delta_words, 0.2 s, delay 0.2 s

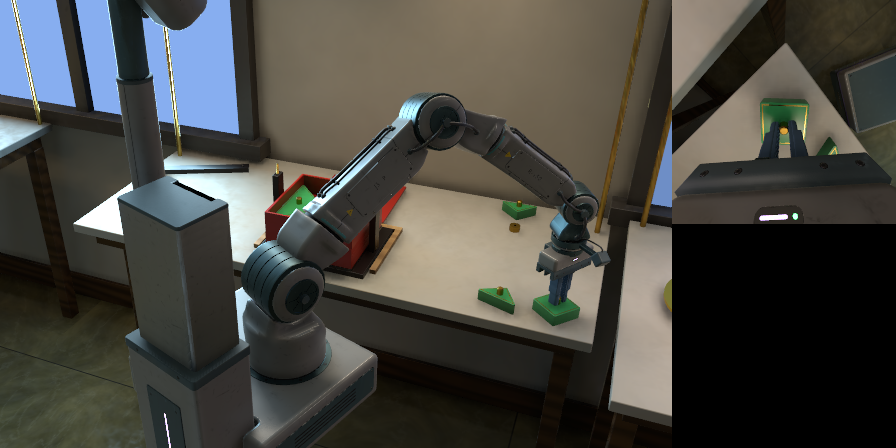R 465 897 1246, 0 100 0, -84 0 -54, 13. Base. Camera 939, 0 50 87, 100 0 0

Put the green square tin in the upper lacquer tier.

R left 19 up 51 away 29 close 13 B500500500
